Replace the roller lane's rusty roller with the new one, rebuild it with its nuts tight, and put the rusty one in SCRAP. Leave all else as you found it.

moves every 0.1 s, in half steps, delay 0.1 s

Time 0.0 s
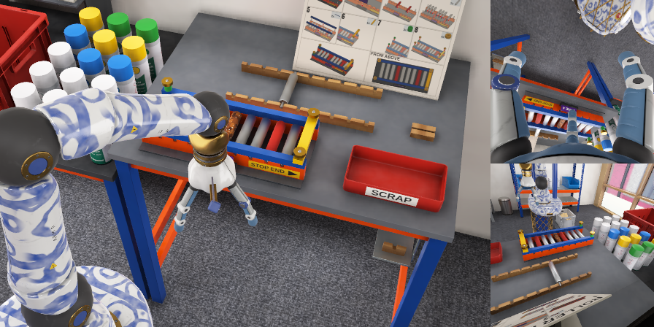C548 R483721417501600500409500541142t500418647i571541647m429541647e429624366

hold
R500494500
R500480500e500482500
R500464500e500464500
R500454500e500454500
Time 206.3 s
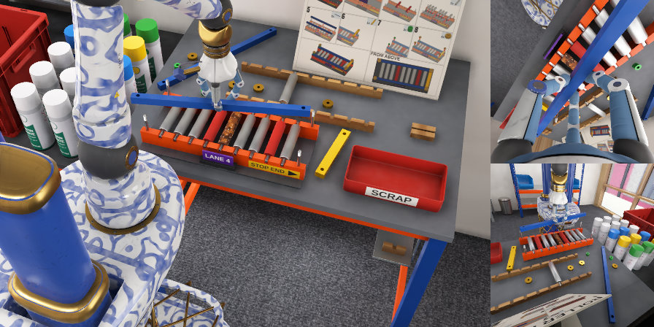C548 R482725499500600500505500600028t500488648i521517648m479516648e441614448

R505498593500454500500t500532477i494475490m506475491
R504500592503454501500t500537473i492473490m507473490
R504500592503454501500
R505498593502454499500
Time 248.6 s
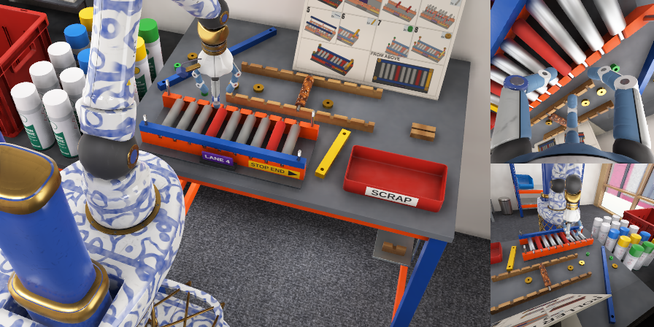C548 R479740522500600506498494600055t500465647i531518647m469518647e446623470

R491510619499466498500
R490510620500466500500
R491512619500464500500
R492516621499464498500
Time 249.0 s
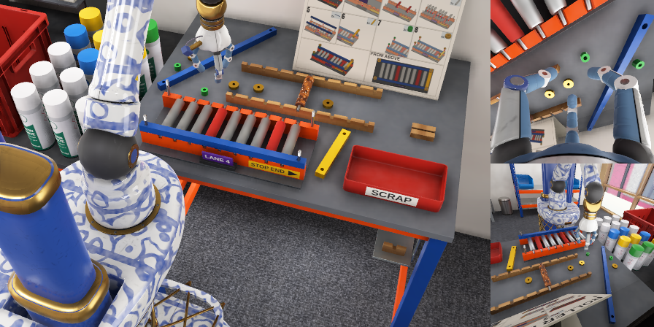C548 R476742550499600503469497595055t500465647i531518647m469518647e448635487

R493518618501464497500
R494520613501466497500
R493522594502472499500
R495526571502478499500
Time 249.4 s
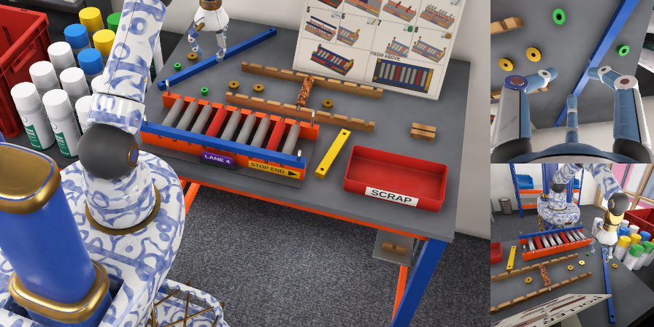C548 R474745575500600500445499584055t500465647i531518647m469518647e451655502

R499522542502488499500
R500516522
R500508507
R501502502
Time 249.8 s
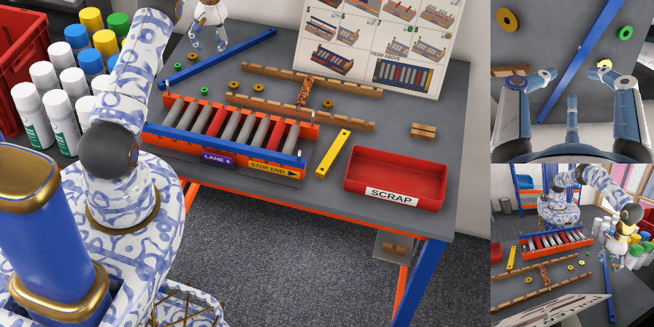C548 R473750585500600500437500578055t500465647i531518647m469518647e451670509

hold
hold
hold
hold
hold
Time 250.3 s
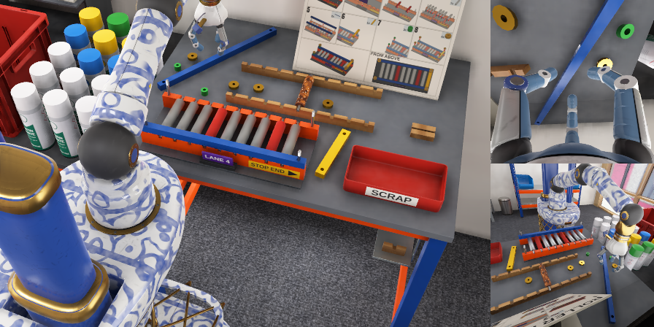C548 R473750586500600501437500578055t500465647i531518647m469518647e451669509

R500520500
R502540499
R502546499498498501500
R501538497
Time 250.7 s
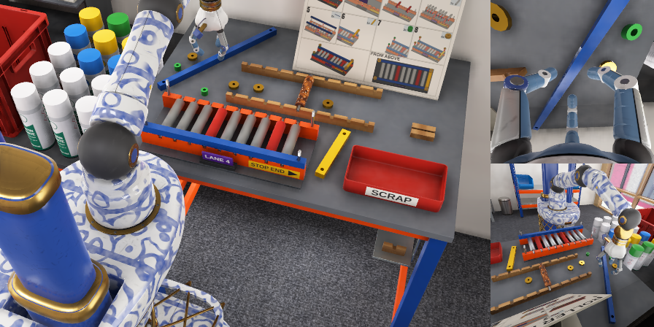C548 R473755586500600501437500578055t500465647i531518647m469518647e452671510

R499528498
R500518500
R500508500
hold
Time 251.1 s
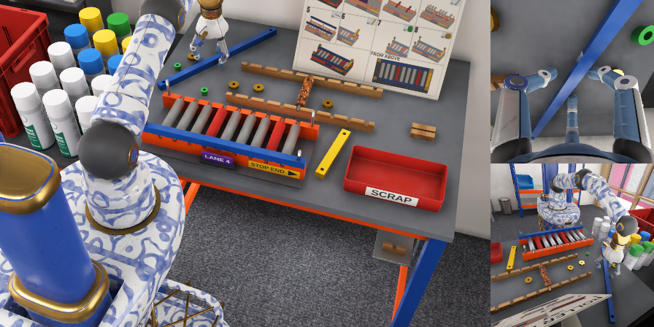C548 R473761586500600500437500577055t500465647i531518647m469518647e452675510

R500500500
hold
Rt500511500i491495500m509495500
Rt500524500i487493500m513493500
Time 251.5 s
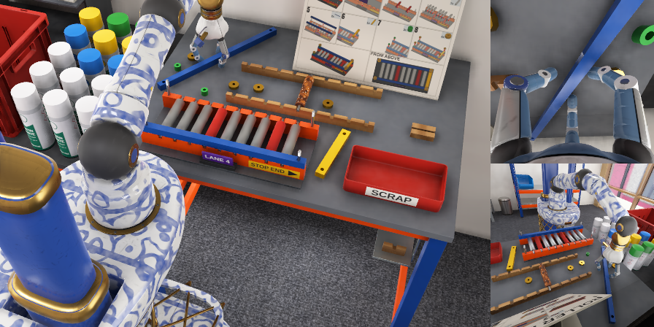C548 R473761586500600500437500577055t500465647i531518647m469518647e452675511

Rt500524499
Rt500519497i493496499
Rt500521494i494495498m505496499
Rt500529488i492490496m507492497
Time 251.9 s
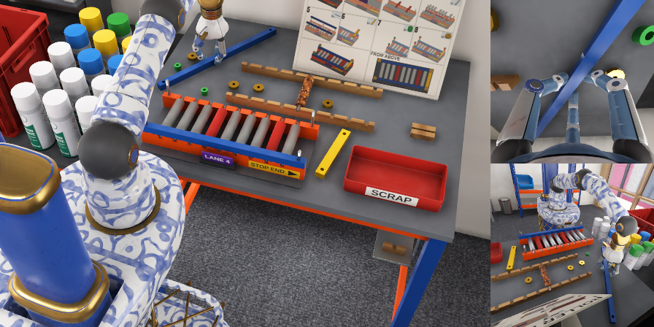C548 R473761585500600500437500577028t500485648i521515648m479514648e452675510

Rt500533484i490485495m509487496
Rt500536476i489479492m510481493
Rt500537469i488472489m511474490
Rt500536466i485467485m513468486
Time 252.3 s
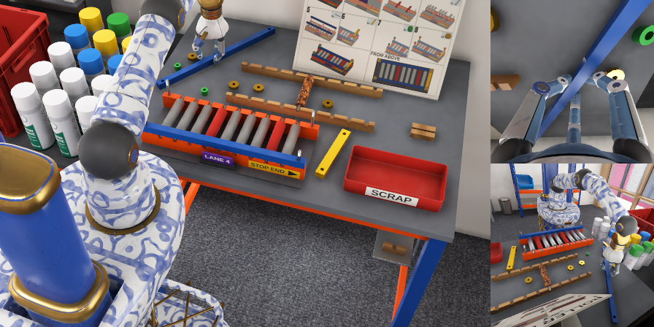C548 R473761585500600500437500577026t500492649i520519648m480519648e452675510

hold
hold
hold
hold
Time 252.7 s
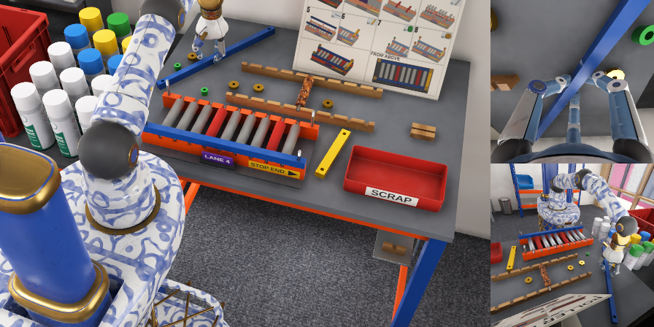C548 R473761586500600500437500577025t500490647i520517648m480517648e452675511

hold
R502498499
hold
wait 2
R501474497
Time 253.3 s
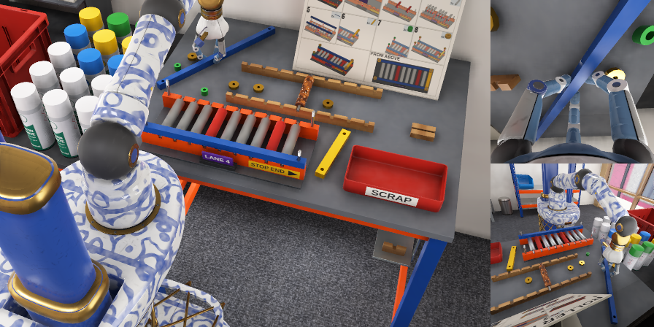C548 R473761585500600500437500577025t500490647i520517648m480517648e452675510

R501446497500502500500
R499416496500506500500
R498400494500512500500
R497392488500520500500
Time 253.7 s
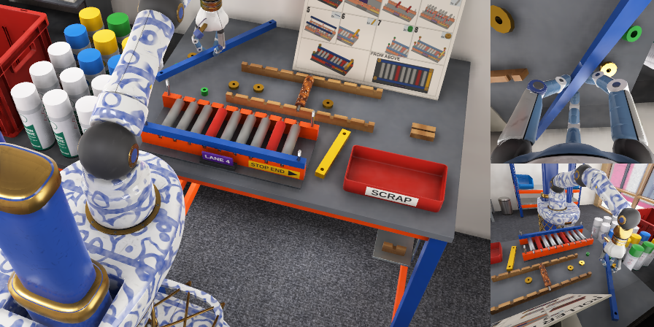C548 R473754585500600500437500578025t500490647i520517648m480517648e452669509

R496398483500528500500
R494412477500528500500e484446480
R493426471498524501500e480446475
R491444462497522499500
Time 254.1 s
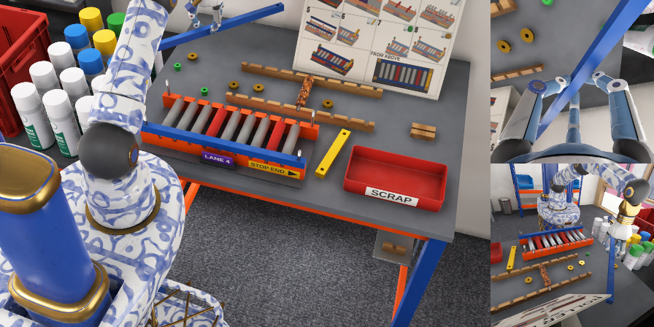C548 R473731582500600501453499588025t500490647i520517648m480517648e450657504

R491460455499520498500
R489478445500520500500
R486488432500522500500
R487494420498526501500
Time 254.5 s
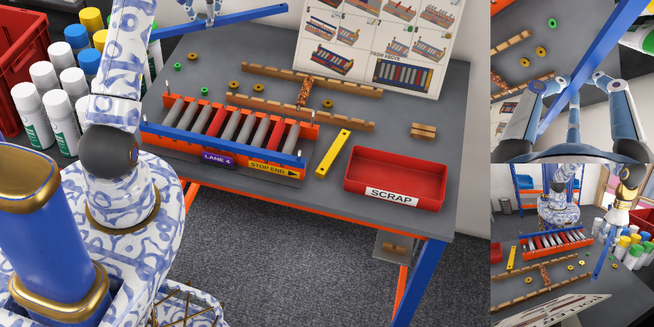C548 R471722572500600501467499594025t500490647i520517648m480517648e446644496

R492496409498528501500
R503498404497530499500
R514498403497530499500
R528498409498530501500
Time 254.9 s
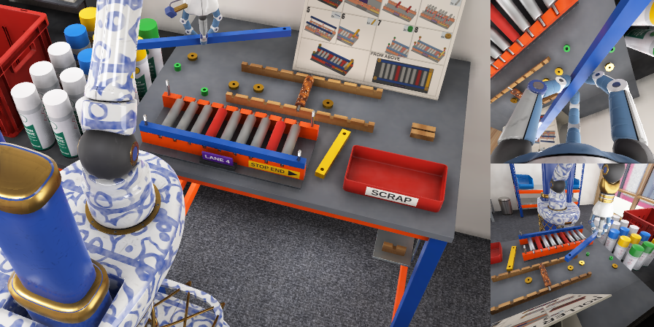C548 R469722556500600501484499599025t500490647i520517648m480517648e442630482

R540498410498532501500
R553498411497532499500
R560502414499532498500
R554512427499530498500
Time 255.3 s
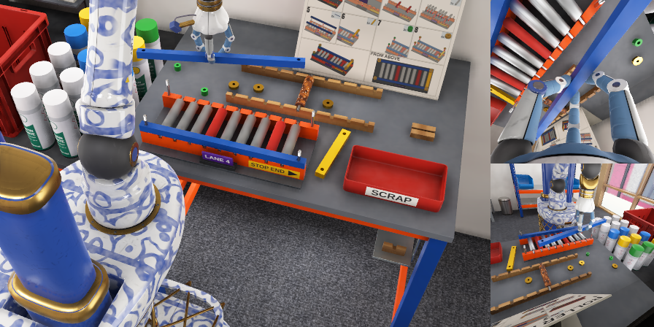C548 R478722534500600501510499599025t500490647i519517648m480517648e443623471

R545522441497526499500
R527534465498516501500
R515540483500508500500
R506534494
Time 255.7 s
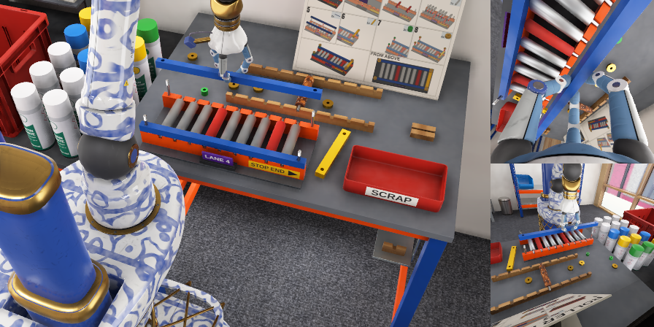C548 R487726522500600500527500596025t500490647i519517648m480517648e445621467

R500520500499500498500
R500514500
R500512500
hold
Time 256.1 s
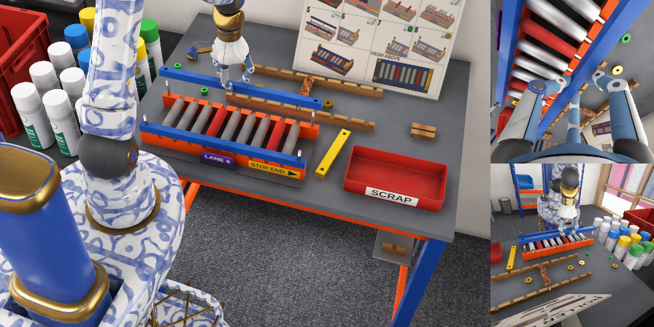C548 R488733521500600500529500596025t500490647i520517648m480517648e446623470

hold
hold
hold
hold
R497502499506500498500
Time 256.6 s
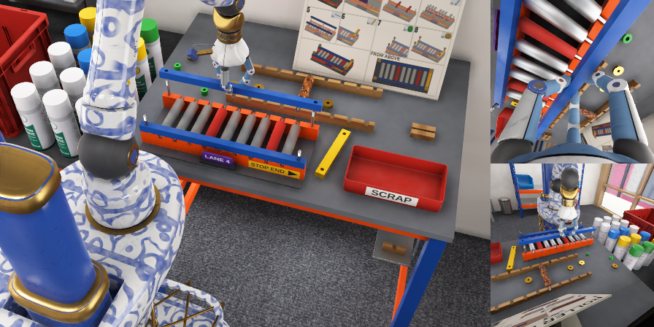C548 R488734521500600500529500596025t500490647i520517648m480517648e447623470

R496506501509500496500
hold
hold
hold
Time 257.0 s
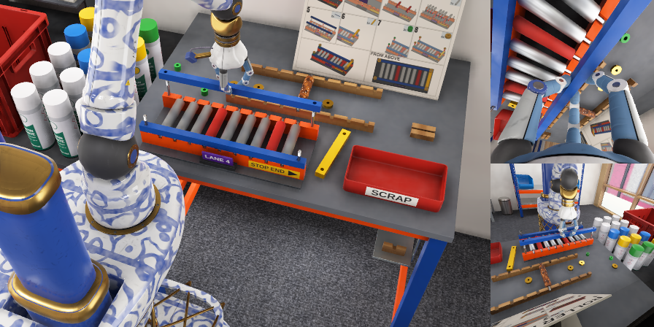C548 R488735521501600504529495596025t500490647i520517648m480517648e446622469

hold
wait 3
R500502500502500499500
R500506500504500499500
R500510500506500498500
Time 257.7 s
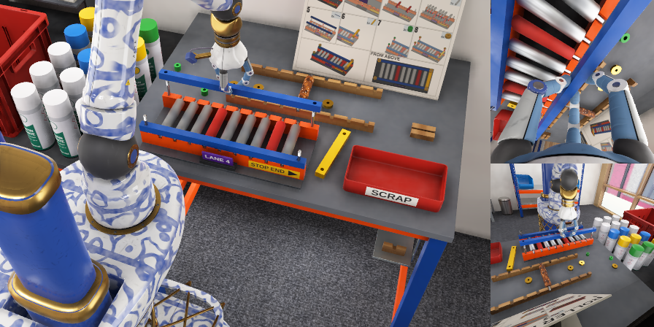C548 R488735522502600505529494596025t500490647i520517648m480517648e446622469

R500510500
R498510501
R498510501
R500510500
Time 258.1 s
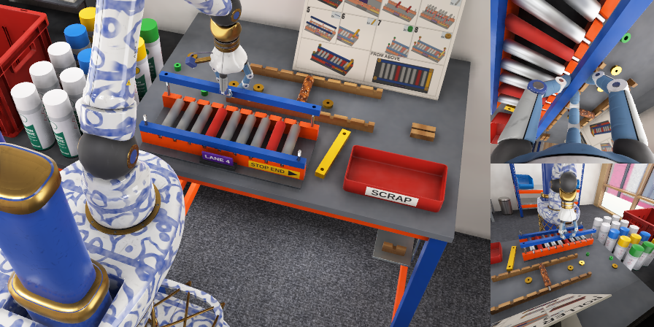C548 R488738522502600507529492595025t500490647i519517647m480517648e447622469

R500508500
R500504500
hold
hold
R501504502
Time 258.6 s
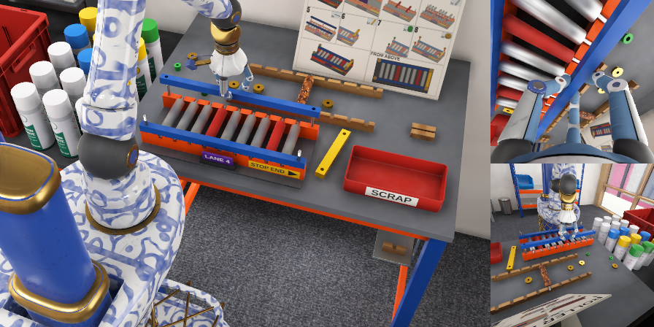C548 R488739522502600507529492595025t500490647i519517647m480517648e447623470

R501510504
R500510500
R499504496
R497504495
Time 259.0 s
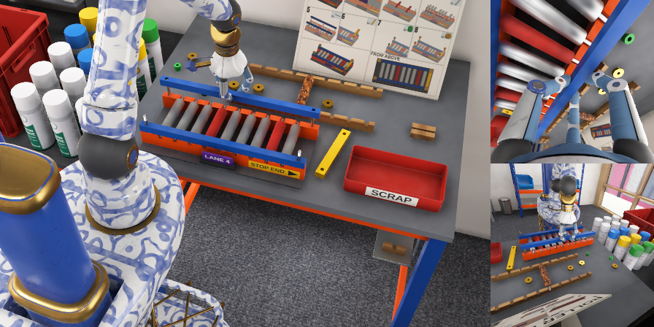C548 R488741522502600508529492595025t500490646i519517647m480516648e448624471

hold
R499504503t500508498i498491499m502492499
R500504507t500513495i498486497m503487497
R503506505t500518493i496480496m505481496
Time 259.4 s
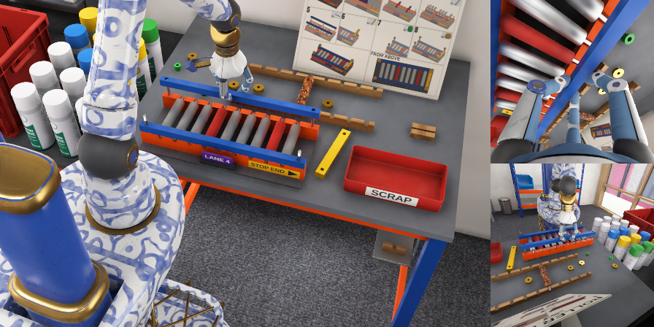C548 R487741522503600508529492595026t500488648i520517648m480516648e448623471

R504508502t500526487i495476493m507477493
R502510496t500533481i493474491m508475491
R499506491t500539473i491472489m510474489
hold
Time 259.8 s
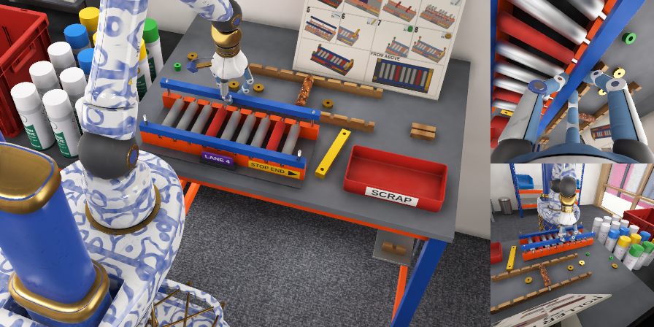C548 R488742522502600507529492595025t500487649i520514648m480514648e448624472

R497502495
R497502499t500514492i497493498m502493498
R498502501t500521486i496490496m504490496
Rt500526480i494486495m505486495
